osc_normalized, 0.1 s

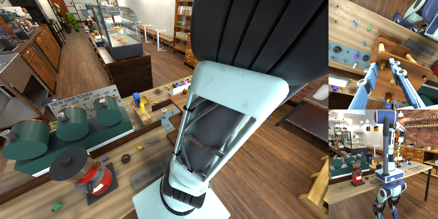R 219 -317 398, 17 13 -98, -62 79 0, 34. Base. Head -32 45. Camera -11 92 723, 60 -37 -71, -52 -85 0

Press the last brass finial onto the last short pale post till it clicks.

[-0.003, -0.005, 0.022, 0.000, 0.000, 0.000, 0.50, 0.000, 0.000, 0.000, 0.000, 0.000]
